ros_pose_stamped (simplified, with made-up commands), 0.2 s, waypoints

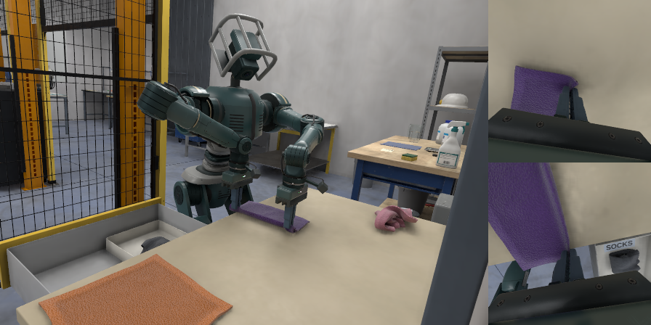R 293 -177 182, 0 1 -100, 21 -98 -1, 4. L 488 -132 182, 0 0 -100, 21 -98 0, 4. Base. Camera 1024 -820 568, -72 65 -24, 66 75 8
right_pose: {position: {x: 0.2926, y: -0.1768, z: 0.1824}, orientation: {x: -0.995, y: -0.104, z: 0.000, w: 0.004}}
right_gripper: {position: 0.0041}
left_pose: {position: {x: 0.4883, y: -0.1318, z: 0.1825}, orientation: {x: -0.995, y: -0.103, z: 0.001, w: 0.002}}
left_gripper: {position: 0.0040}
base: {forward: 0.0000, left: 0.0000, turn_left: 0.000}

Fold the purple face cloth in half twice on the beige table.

right_pose: {position: {x: 0.2934, y: -0.1791, z: 0.1806}, orientation: {x: -0.995, y: -0.103, z: 0.000, w: 0.003}}
right_gripper: {position: 0.0000}
left_pose: {position: {x: 0.4890, y: -0.1342, z: 0.1810}, orientation: {x: -0.995, y: -0.102, z: 0.000, w: 0.001}}
left_gripper: {position: 0.0000}
base: {forward: 0.0002, left: -0.0001, turn_left: 0.000}
